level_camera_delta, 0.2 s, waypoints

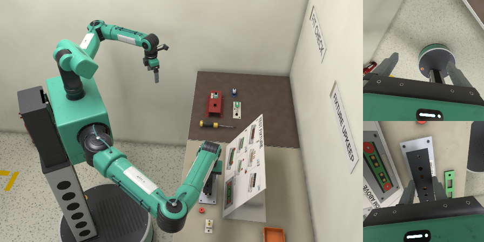R 104 1359 956, -1 100 0, -99 -1 13, 39. L -177 1208 1554, 0 100 0, 39 0 -92, 110. Base. Camera 1437, -1 71 70, 100 2 0

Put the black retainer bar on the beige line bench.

R472496482500500500490 L500501500500500500500 B500500500
